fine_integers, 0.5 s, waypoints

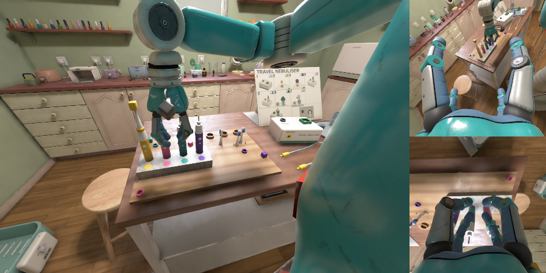R 371 -225 165, 0 1 -100, 99 15 0, 28, tips 0 -21 122, 20 0 122, 0 20 122, -19 0 122. L 398 173 420, 14 -91 -40, -86 -31 40, 126, tips 0 73 123, 73 0 123, 0 -73 123, -73 0 123. Base. Head -49 33. Camera 135 -67 349, 55 -63 -55, -75 -66 0
37150,-22451,16460,-20471,-23773,-149,2789,0,-2131,12227,2006,0,12177,0,1998,12190,-1924,0,12185,39804,17278,41977,18385,-9669,8143,12610,0,7273,12311,7281,0,12308,0,-7281,12307,-7281,0,12307,0,0,0,-8538,5770

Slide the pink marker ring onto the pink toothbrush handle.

41763,-12345,5724,-17017,-26391,25,3170,0,-2295,12317,2258,0,12304,0,2178,12314,-2272,0,12300,39811,17290,41982,18377,-9675,8151,12610,0,7274,12311,7282,0,12307,0,-7282,12307,-7282,0,12307,0,1,-4,-8510,5759
